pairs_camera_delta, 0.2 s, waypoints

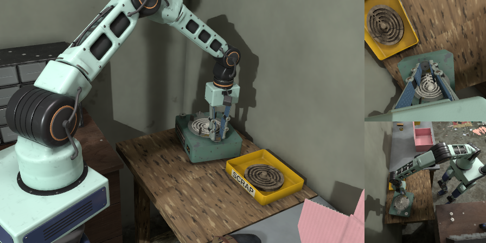R 121 38 1285, -5 86 51, -94 14 -32, 25. Base. Camera 792, 5 -86 -51

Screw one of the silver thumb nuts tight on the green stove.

position x=+0 y=+0 z=+0 rotation rx=+0.0 ry=+0.2 rz=+0.2 grip=+13 | base forward=+0 left=+0 turn_left=+0.0
